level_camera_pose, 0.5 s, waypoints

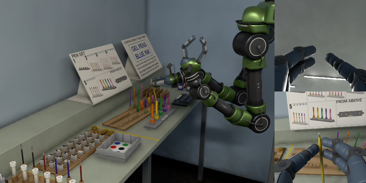R 83 469 1647, -86 28 43, 45 -1 89, 3, tips 0 -10 146, 12 10 147, -12 10 147. L 254 198 1350, 19 -98 -12, -95 -21 22, 16, tips 0 17 145, 12 -16 146, -12 -16 147. Base. Camera 1545, 0 30 95, 100 0 0
R521617662414528543545499589003t500500500i500500500m500500500 L563549588519402488405479522016t500500500i500500500m500500500 B500500500

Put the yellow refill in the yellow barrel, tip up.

R525617660412512545545499589000t500502499i500498499m500498499 L564549588
